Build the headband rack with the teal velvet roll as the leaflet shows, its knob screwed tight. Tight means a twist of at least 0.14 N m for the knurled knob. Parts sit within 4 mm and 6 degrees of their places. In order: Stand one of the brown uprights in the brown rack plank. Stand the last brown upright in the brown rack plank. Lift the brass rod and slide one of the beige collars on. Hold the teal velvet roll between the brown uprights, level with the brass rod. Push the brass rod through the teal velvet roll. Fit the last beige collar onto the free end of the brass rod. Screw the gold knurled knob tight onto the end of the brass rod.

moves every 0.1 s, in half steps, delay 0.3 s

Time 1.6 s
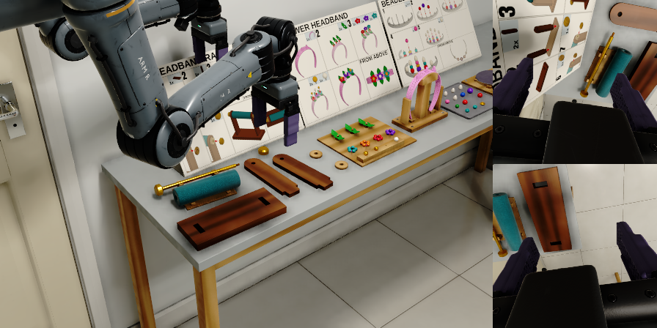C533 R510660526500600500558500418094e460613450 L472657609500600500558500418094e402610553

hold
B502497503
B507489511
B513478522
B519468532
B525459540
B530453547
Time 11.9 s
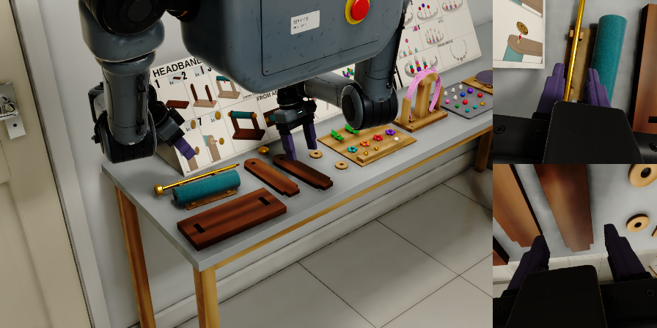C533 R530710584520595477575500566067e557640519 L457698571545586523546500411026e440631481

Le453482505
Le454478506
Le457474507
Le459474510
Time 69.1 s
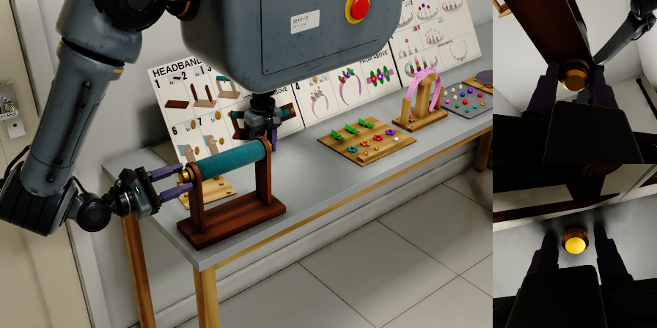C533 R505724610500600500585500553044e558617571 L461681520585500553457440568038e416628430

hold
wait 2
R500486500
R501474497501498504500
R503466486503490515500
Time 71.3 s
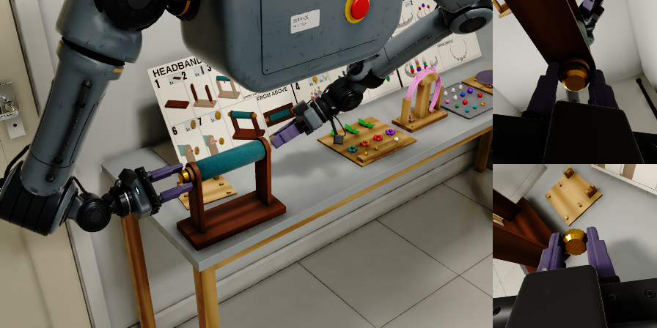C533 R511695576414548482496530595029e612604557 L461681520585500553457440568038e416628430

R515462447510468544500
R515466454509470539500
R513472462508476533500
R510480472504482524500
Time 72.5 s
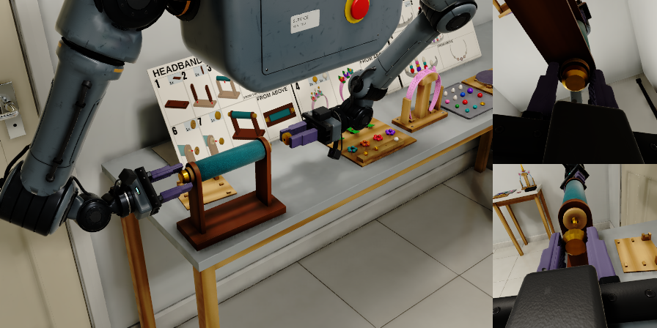C533 R517681556416500446446500584029e605605564 L461681520585500553457440568038e416628430

R463500477
R471500481
R481500489
R488500493
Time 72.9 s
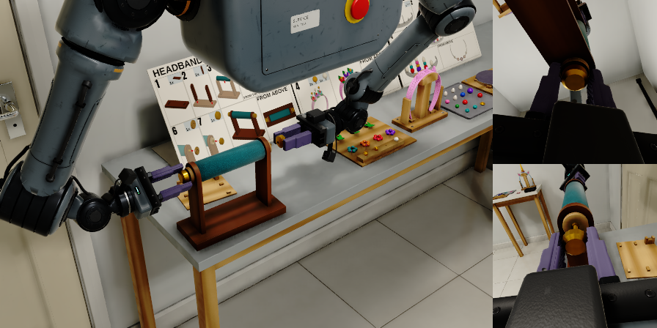C533 R512681552416500446446500584029e604607563 L461681520585500553457440568030e416628430

R491500494
R495500496
hold
L501500502
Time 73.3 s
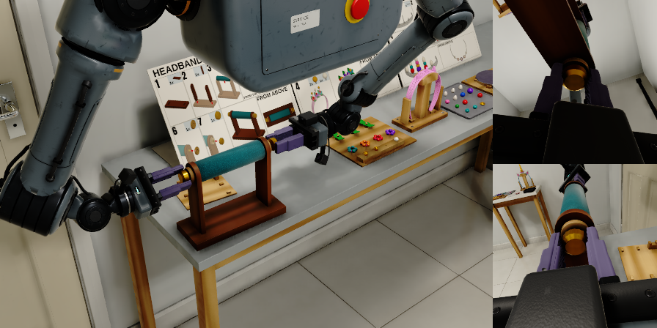C533 R508681550416500446446500584029e603609562 L461681520585500553457440568029e416628430

hold
R499500498496500498500 L501500502508500504500
R499500498482500488500 L501500502540500524500
R499500498465500475500 L501498502573498545500
R499500498454500470500 L501498502589498554500
R499500498452500472500 L501498502591500558500
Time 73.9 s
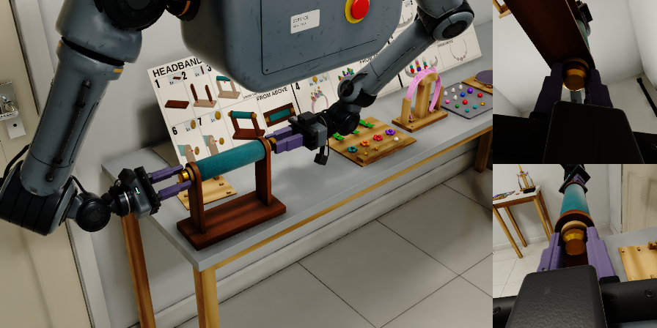C533 R508681550415500447447501584029e603609562 L461681520585500553458438567029e416628430

R499500498452500472500 L501498502591500558500
R499500498452500472500 L500500500591500558500e471482500
R499500498454500470500 L500500500591500558500
R499500498454500470500 L500500500591500558500
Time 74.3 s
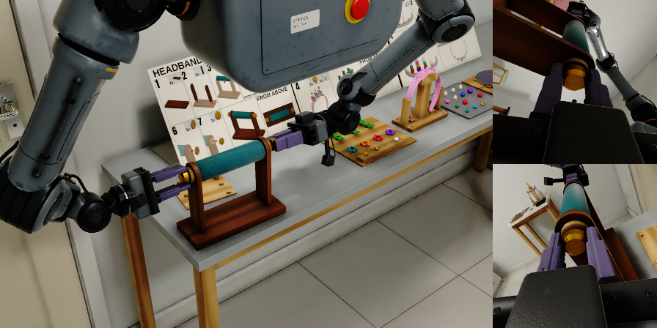C533 R508681550415500447450537579029e603610560 L461681520584500554490402516029e412625429

R499500498454500470500 L501500502591500558500
R499500498454500470500 L501500502591500558500
R497500499454500473500 L500498500591498558500
R497500499454500473500 L502498499591498558500
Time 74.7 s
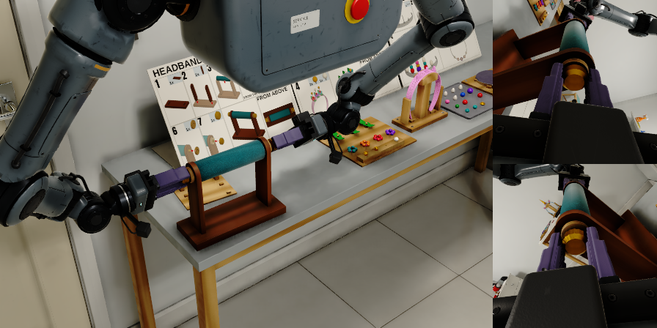C533 R508681550415500447463571559029e603612558 L461681520584499554531419450029e406621429

R499500498454500470500 L500500500591498558500
R499500498454500470500 L501500502591500558500
R499500498455500472500 L501500502589500559500
R497500499455500472500e497506495 L501500502590498556500
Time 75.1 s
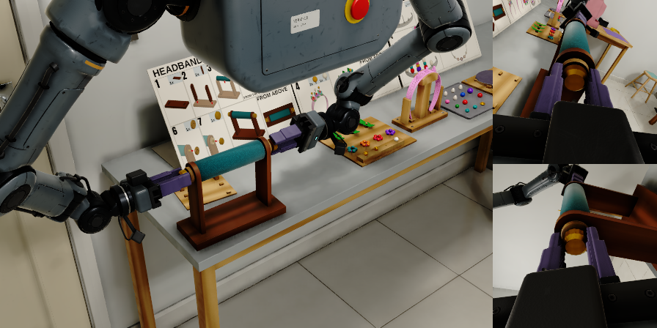C533 R508681549416500446481594530029e602614556 L461681520584499554553488416029e402618430

R497500499454500470500 L501500502590498556500
R499500498454500470500 L501498502591500558500
R499500498454500470500 L500498500591500558500
R497500499454500470500 L501500502591500558500
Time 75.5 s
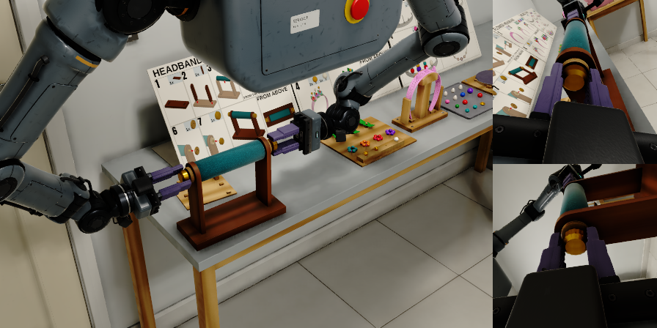C533 R508681549416500446503600496029e601616555 L461681520584500554542564435029e398615432

R498502501455500472500 L503500501591500558500
R497502499455500472500 L501500502591500558500
R499500498454500470500 L500500500590500556500
R499500498454500470500 L501500502590500556500
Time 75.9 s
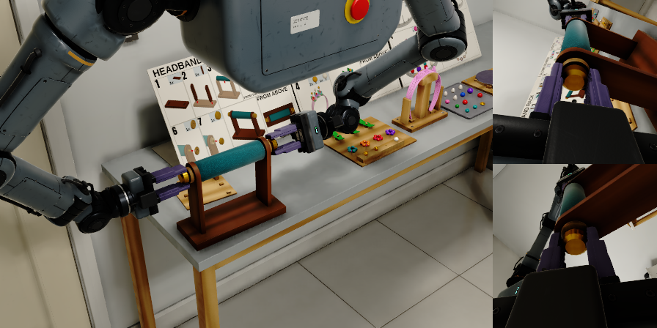C533 R508681549416500446525589461029e600618553 L461681520584500554504600495029e395613435

R499502498456500469500 L501500502591498558500
R497502499458500473510 L501500502584498555510
R499502498475500483500 L501500502553500532509
L501500502518500512500
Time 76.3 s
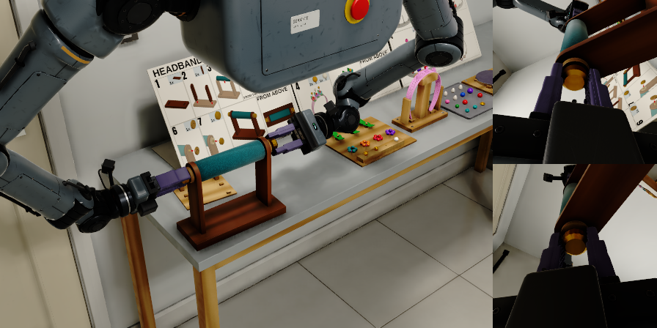C533 R508681549416500446542563434029e598620551 L461681520585499553464573558029e392610438

hold
R500500500500500500500
hold
hold
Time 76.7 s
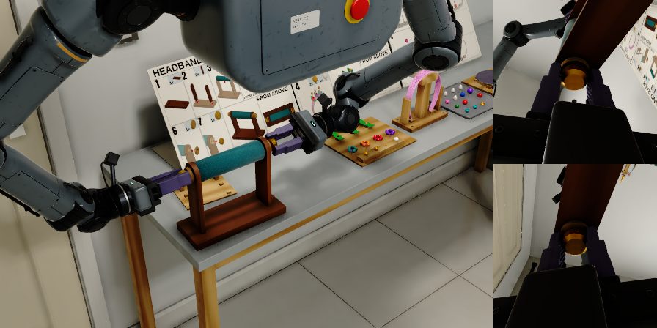C533 R507681549416500446548543424029e597621549 L461681520585499553450533580039e391609441

hold
R500500500540500524500 L499500498462500475500
R500500500578500549500 L499500498424500450500
R500500500590500556500 L500502500409500442500
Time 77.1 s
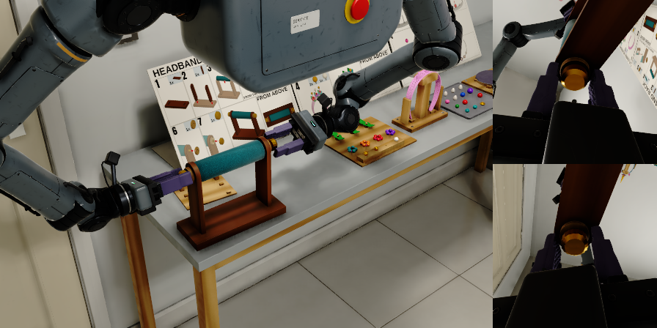C533 R507681549416500446549542424039e597621549 L461681520584500554449533580038e391609441

R500500500590500556500e514478522 L500502500410502444500
R500500500591500558500 L500500500410502444500
R501500502591500558500 L500500500409500442500
R502502499591500558500 L500500500409500442500
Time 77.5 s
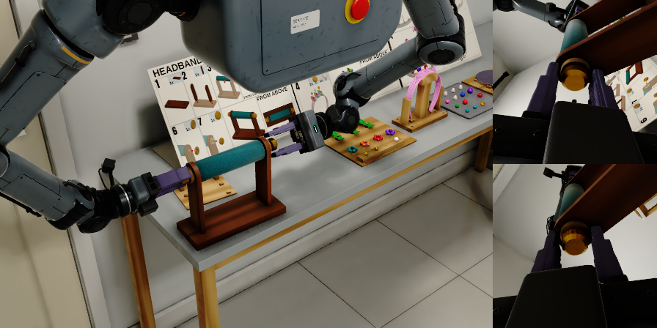C533 R507681549416500447525588460039e599619552 L461681520584499554471583547038e393611438

R500500500591500558500 L500500500410500444500
R500500500590500556500 L501498502410502444500
R500500500590500556500 L502500499409502442500
R500500500590500556500 L500500500409500442500e509508492
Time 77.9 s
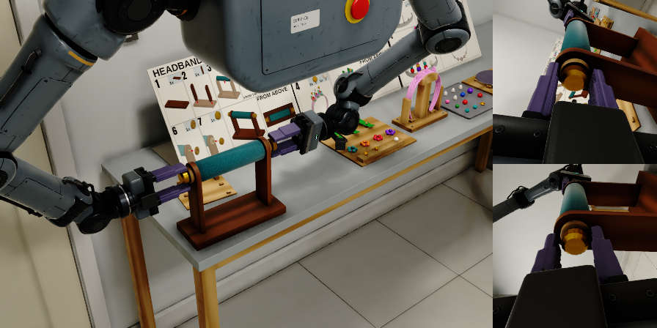C533 R508681549416500446482595527039e601614556 L461681520584499554513597481038e395613434

R500500500591500558500 L500500500409500442500
R500500500591500558500 L498500501410502444500
R500500500590502556500 L500500500410502444500
R501500502590502556500 L500500500409500442500
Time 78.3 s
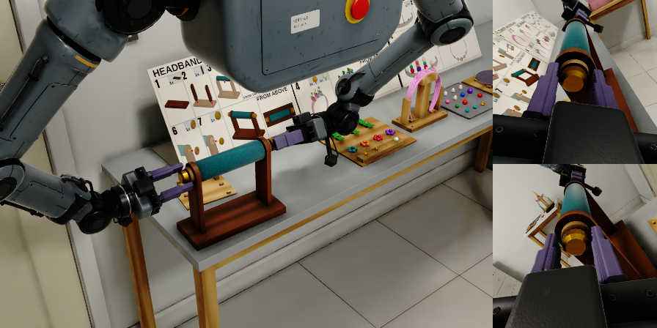C533 R507681549416500446451542577039e602611560 L461681520584499554547550427038e398615432

R502500499591500558500 L500500500409500442500
R500500500591500558500 L500500500409502442500
R498500501590500556500 L500500500410502444500
R500500500590500556500 L500500500410500444500
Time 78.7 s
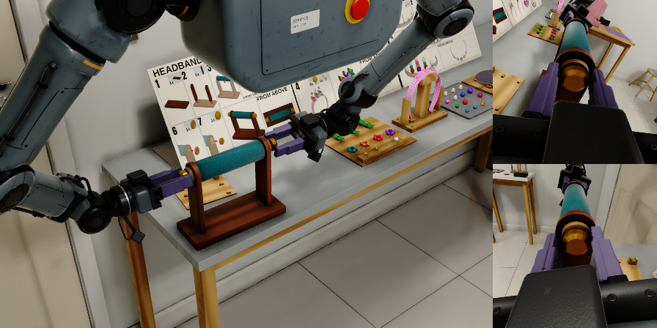C533 R508681549416500446450462578039e603608563 L461681520584499554552471419038e402618430

R500500500591500558500 L500500500409500442500
R500500500591500558500 L500500500409500442500
R500500500591500558500 L501500502409502442500
R500500500591500558500 L500500500409502442500
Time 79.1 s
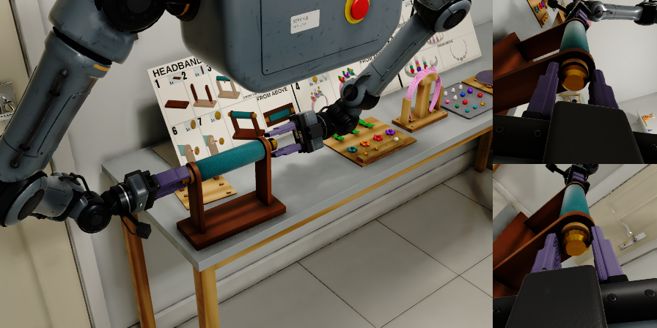C533 R507681549416500446480407530039e602606566 L461681520584500554524411462038e406622429

R500500500590500556500 L500500500410500444500
R500500500590500556500 L500500500409500442500
R502500499583500553500 L500500500416500445500
R500500500552500535500 L501500502449500467500
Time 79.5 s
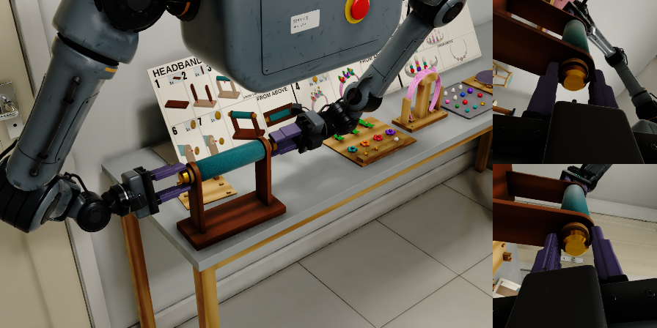C533 R507681549416500446523410463039e600604569 L461681520585500553482406529038e412625429

R500500500518500512500 L500500500483500489500
hold
R500500500499500498461 L500500500500500500462
hold
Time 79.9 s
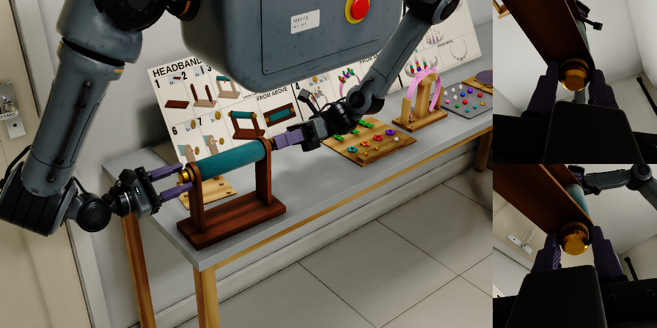C533 R508681549416500446546449428039e598603571 L461681520584499554457440567038e417628430

R500500500500500500500
hold
hold
R500500500
hold
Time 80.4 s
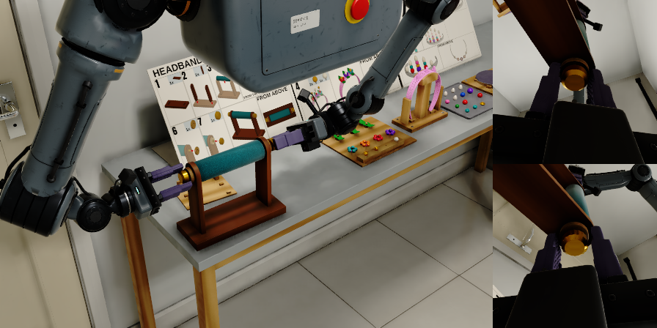C533 R507681549416500446546449428032e598603571 L461681520584500554457440568030e417628430

hold
R500500500460500476500 L500500500538500525500
R500500500423500453500 L500500500578500549500
R499500498410500444500 L500500500590500556500
R500500500409500442500 L500500500591500558500e469480497
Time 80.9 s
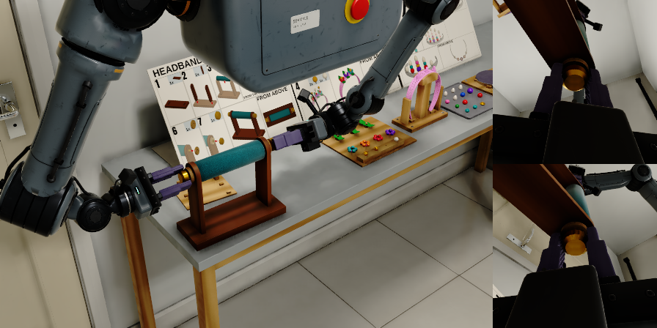C533 R507681549416500446546449428029e598603571 L461681520584500554457440568029e417628430

R500500500409500442500 L500500500591500558500
R499500498409500442500 L500498500591500558500
R500500500409500442500 L500498500589500559500
R500500500409500442500 L500500500589500559500
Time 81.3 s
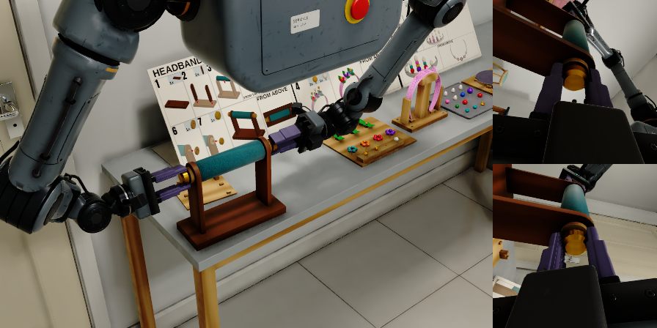C533 R508681549416500446515404476029e601604569 L461681520584499554489402515029e411625429

R497502499411500441500 L498500501591500558500
R500502500411500441500 L500500500591500558500
R500502500409500442500 L500498500591498558500
R499502498409500442500e502508492 L500500500591500558500
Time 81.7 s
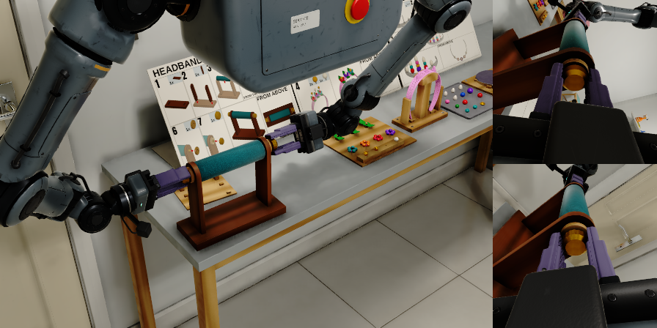C533 R507681549416500446473414543029e602606565 L461681520585500553531419450029e406621429

R499502498411500441500 L498500501591500558500
R500502500411500441500 L500500500590498556500
R501502497409500442500 L502498499590498556500
R499502498409500442500 L500498500591500558500
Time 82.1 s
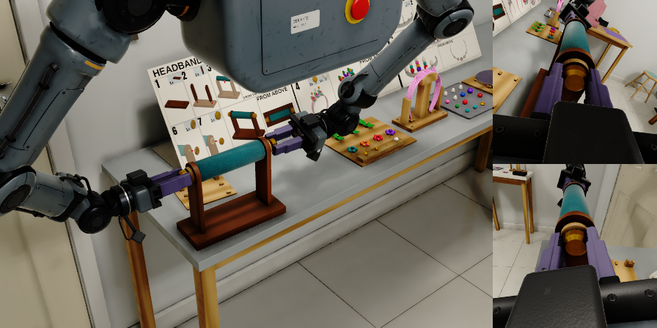C533 R507681549415500447448478583029e603608563 L461681520585500553553488416029e401618430

R500502500409500442500 L500500500591500558500
R500502500409500442500 L500500500591500558500
R500502500410500444500 L500500500591500558500
R499502498410500444500 L500500500591500558500
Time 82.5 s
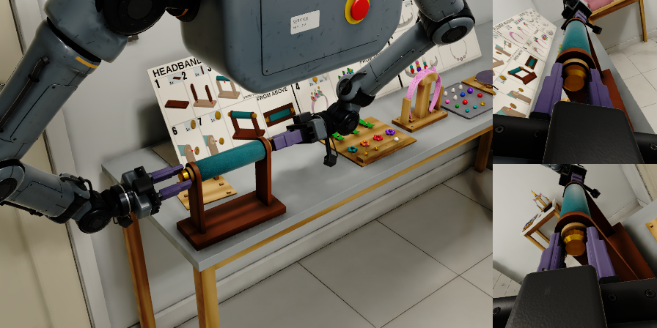C533 R507681549415500447456556570029e603611559 L461681520585500553541563435029e398615432

R499500498409500442500 L500500500591500558500
R499500498409500442500 L500500500590500556500
R500500500409500442500 L500500500590500556500
R498500501409500442500 L500500500591498558500
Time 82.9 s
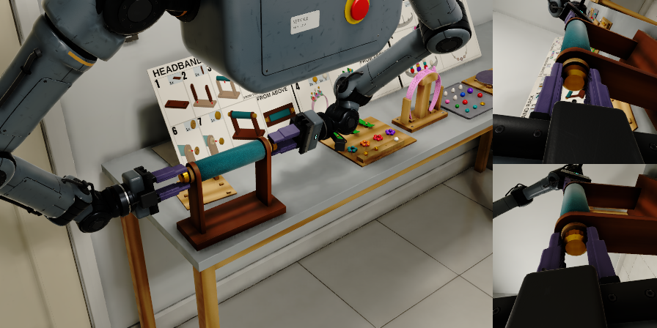C533 R507681549416500446491599514029e602615556 L461681520584500554504600495029e395613435

R498500501412500443500 L500500500591498558500
R500500500417500447510 L500500500584500555510
R500500500447500468500 L500500500551500533509
L498500501518500512500
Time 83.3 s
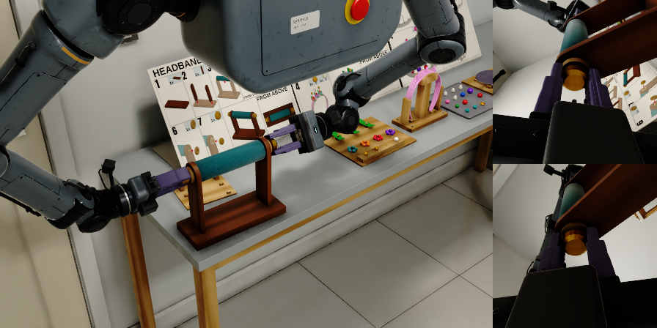C533 R507681549416500446533579448029e599619551 L461681520584499554464573558029e392611438

R500500500499500498500 L500500500
hold
R500500500500500500500 L502500499499500498500
L500500500
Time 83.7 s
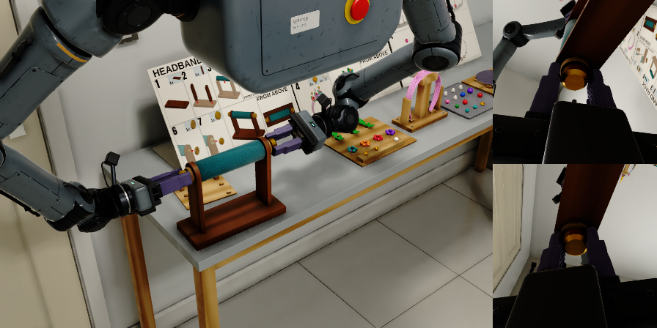C533 R507681549416500446549543424029e597622549 L461681520584500554449533580039e391609441

hold
hold
hold
R500500500508500504500 L500500500495500496500
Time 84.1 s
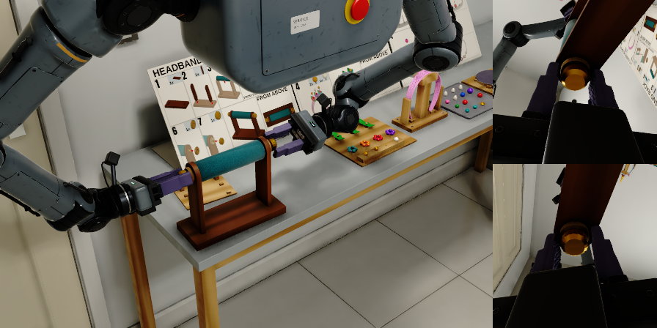C533 R507681549416500446549543424039e597622549 L461681520584500554450533580038e391609440

R500500500538500525500 L500500500463500477500
R500500500571500546500 L500500500427500455500
R500500500587500555500 L500500500410500444500
R500500500590500556500e516476521 L500500500409500442500
R500500500591500558500 L500500500410500444500
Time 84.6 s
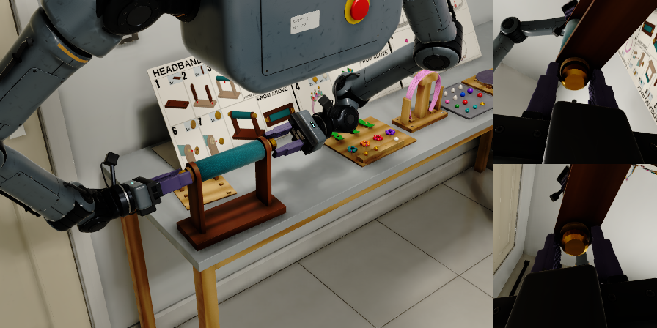C533 R507681549416500446545556430039e598621550 L461681520584500554453546575038e391610440

R501500502591500558500 L500500500409502442500
R500500500590500556500 L500500500409502442500
R500500500591500558500 L500500500409500442500
R502500499591502558500 L500500500410500444500
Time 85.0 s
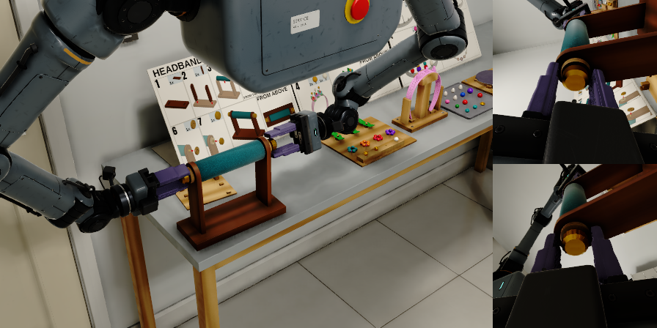C533 R507681549416500446510598485039e600617554 L461681520584500554485596524038e394612436

R500500500591502558500 L500500500410500444500
R500500500590500556500 L500500500409500442500
R500500500590500556500 L500500500409502442500
R500500500591500558500 L500500500410502444500e511508495
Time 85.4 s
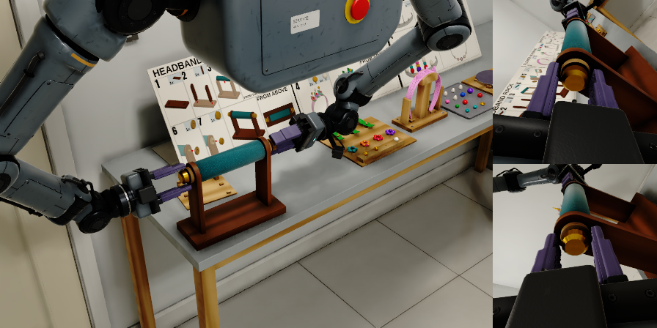C533 R507681549416500446468580550039e602613558 L461681520584500554528586457038e397614433

R500500500591500558500 L500500500410500444500
R500500500590500556500 L500500500409500442500
R501500502590502556500 L500500500409500442500
R501500502591502558500 L501500502409500442500
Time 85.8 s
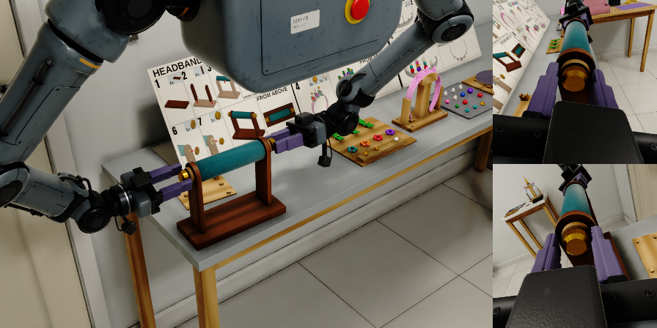C533 R507681549416500446446512584039e603610561 L461681520585500553552522418038e400617431

R499500498591500558500 L500500500409502442500
R500500500590500556500 L500500500410502444500
R500500500590500556500 L498500501410500444500
R502500499591500558500 L502500499409500442500
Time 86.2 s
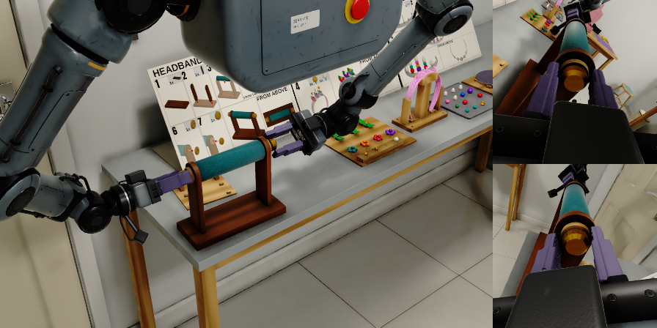C533 R507681549416500446459436565039e603607564 L461681520584500554545444430038e404620429

R500500500591500558500 L502500499409500442500
R500500500591500558500 L500500500409500442500
R500500500591500558500 L500500500411500441500
R500500500590500556500 L500500500412500443500
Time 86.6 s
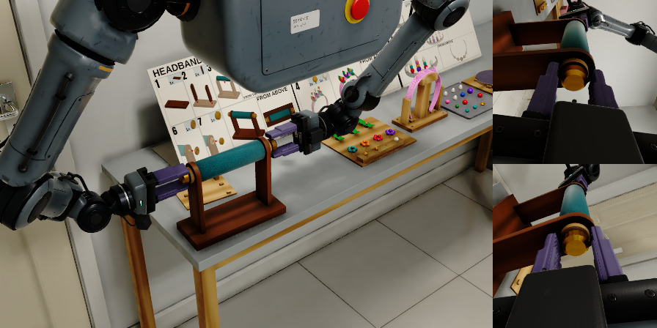C533 R507681549416500446497400505039e601605568 L461681520584500554509401486038e409624429

R500500500583500553500 L500500500417502447500
R500500500551500533500 L501500502447502468500
R500502500518500512500 L499500503481500489500
hold
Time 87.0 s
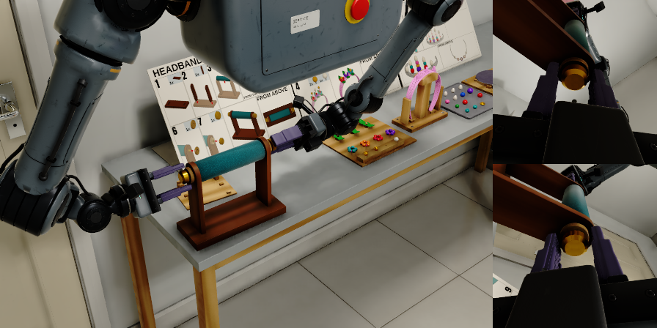C533 R507681549416501446537427442039e599603571 L461681520584500554467421551038e415627429

R500500500499500498461 L500500500503500501462
L500500500503500501500
hold
hold
